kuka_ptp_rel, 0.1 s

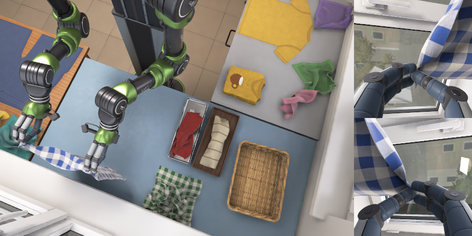R joints -19 -7 133 -13 -85 15, 569 -129 497, 99 0 -12, 12 0 99, 0, tips 0 -6 143, 12 6 144, -12 7 144. L joints -19 -7 134 -12 -85 15, 569 129 499, 99 0 -12, -12 0 -99, 0, tips 0 6 142, 12 -3 144, -12 -5 144. Torso joints 828. Base. Camera 485 386 1268, -22 -7 -97, -35 94 1

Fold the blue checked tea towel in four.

; hold
